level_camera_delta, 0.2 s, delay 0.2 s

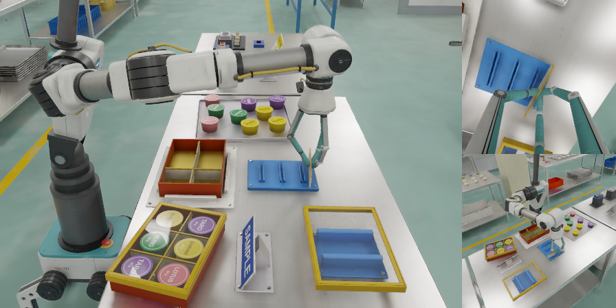R 194 556 916, 0 100 0, 99 0 -16, 0, tips 0 -6 198, 4 3 199, -3 4 199. Base. Camera 598, 0 50 87, 100 1 0

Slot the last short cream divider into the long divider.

R486447503500511500554t500530485i464478477m536477477 B500500500
